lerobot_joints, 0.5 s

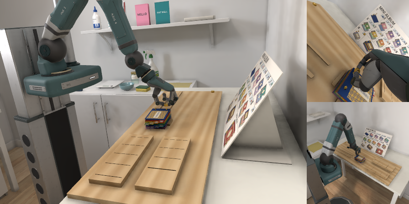R joints -20 33 130 -20 -1, 498 173 72, 0 -1 -100, 94 35 0, 5, tips 18 32 106, 18 60 108, 6 45 63. Torso joints 723. Base. Camera 992 -650 414, -53 79 -31, 84 53 -9
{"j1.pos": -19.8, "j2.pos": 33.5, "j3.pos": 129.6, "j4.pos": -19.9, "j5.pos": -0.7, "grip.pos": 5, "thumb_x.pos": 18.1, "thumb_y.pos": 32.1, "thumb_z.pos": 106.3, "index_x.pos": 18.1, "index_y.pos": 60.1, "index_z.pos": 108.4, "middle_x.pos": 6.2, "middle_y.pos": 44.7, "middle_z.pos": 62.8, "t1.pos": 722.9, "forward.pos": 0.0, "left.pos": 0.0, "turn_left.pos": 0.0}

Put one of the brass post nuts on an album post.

{"j1.pos": -19.7, "j2.pos": 34.2, "j3.pos": 129.4, "j4.pos": -20.4, "j5.pos": -0.4, "grip.pos": 0, "thumb_x.pos": 17.8, "thumb_y.pos": 35.3, "thumb_z.pos": 104.1, "index_x.pos": 19.2, "index_y.pos": 53.7, "index_z.pos": 105.6, "middle_x.pos": 6.3, "middle_y.pos": 44.8, "middle_z.pos": 62.8, "t1.pos": 722.9, "forward.pos": 0.0, "left.pos": 0.0, "turn_left.pos": 0.0}
